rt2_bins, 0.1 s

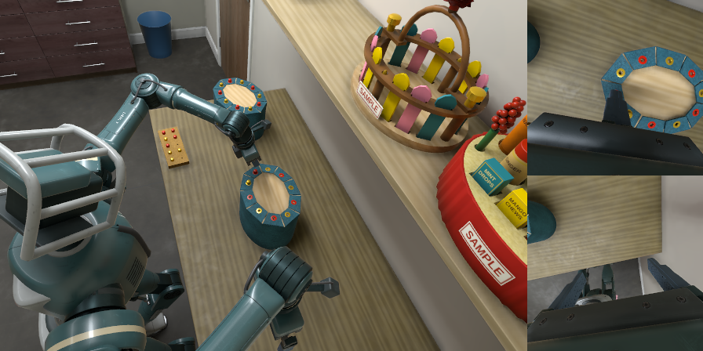R 385 -288 413, 0 0 -100, 0 -100 0, 110. L 541 240 210, 33 0 -94, 1 -100 0, 0. Base. Camera 263 -437 1080, 26 56 -79, 94 -33 7

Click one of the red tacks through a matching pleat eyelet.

0 128 128 128 128 128 128 0 131 126 122 128 128 128 254 128 128 128
